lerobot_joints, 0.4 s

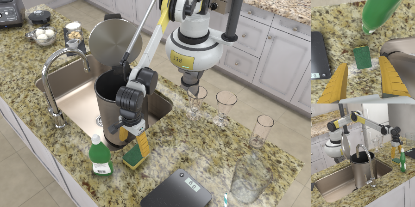R joints -10 71 110 0 90 18, 795 136 83, 0 0 -100, -13 -99 0, 94. Torso joints 259. Camera 1281 543 946, -60 -38 -71, -54 84 0
{"j1.pos": -10.1, "j2.pos": 71.0, "j3.pos": 110.5, "j4.pos": -0.1, "j5.pos": 90.2, "j6.pos": 17.8, "grip.pos": 85, "t1.pos": 259.4}

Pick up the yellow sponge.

{"j1.pos": -10.1, "j2.pos": 71.0, "j3.pos": 111.2, "j4.pos": 0.0, "j5.pos": 90.0, "j6.pos": 17.8, "grip.pos": 85, "t1.pos": 259.5}
